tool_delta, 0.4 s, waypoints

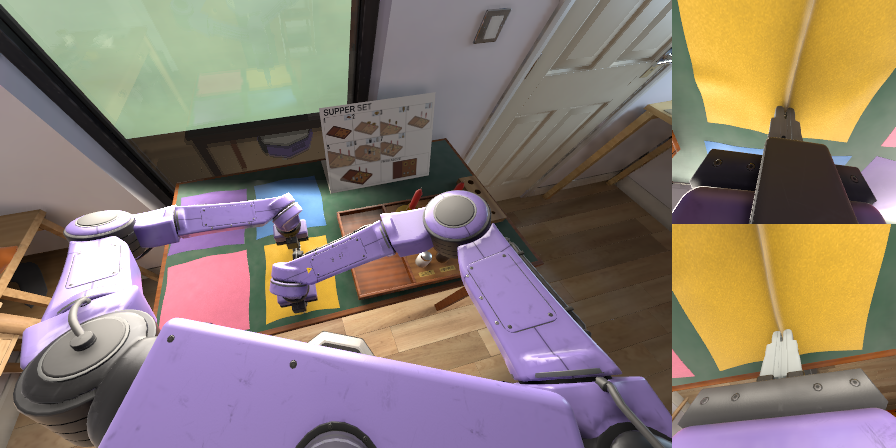R -98 676 156, 0 100 0, 98 0 20, 2. L -134 676 333, 0 100 0, -98 0 -20, 2. Base. Head 10 58. Camera 689, 0 85 53, 100 0 0

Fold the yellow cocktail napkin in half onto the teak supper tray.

R501501478500500500501 L500500478500500500501 B500500500 E500500
